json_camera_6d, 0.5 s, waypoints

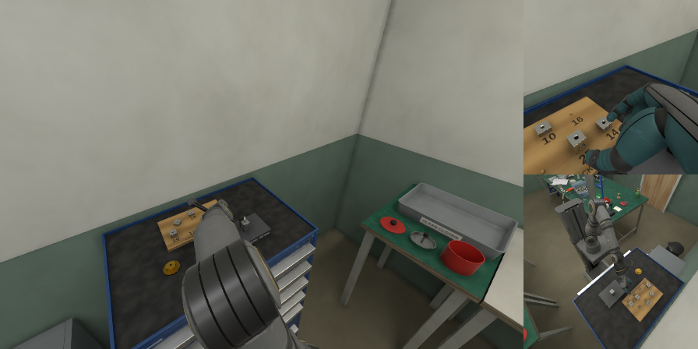R -181 137 730, -60 44 67, 49 -45 74, 28, tips 12 11 104, 13 66 105, 5 37 62. Base. Camera 606, 0 -85 -53
{"arm": {"position": [-0.181, 0.137, 0.730], "rotation": [-0.628, -0.776, -0.056, 0.493, -0.453, 0.743], "gripper": 0.028, "thumb": [0.012, 0.011, 0.104], "index": [0.013, 0.066, 0.105], "middle": [0.005, 0.037, 0.062]}, "base": [0.000, 0.000, 0.000]}

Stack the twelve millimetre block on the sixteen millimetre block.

{"arm": {"position": [-0.272, 0.157, 0.762], "rotation": [-0.689, -0.678, -0.256, 0.199, -0.517, 0.832], "gripper": 0.027, "thumb": [0.012, 0.012, 0.104], "index": [0.012, 0.066, 0.105], "middle": [0.005, 0.037, 0.062]}, "base": [0.000, 0.000, 0.000]}
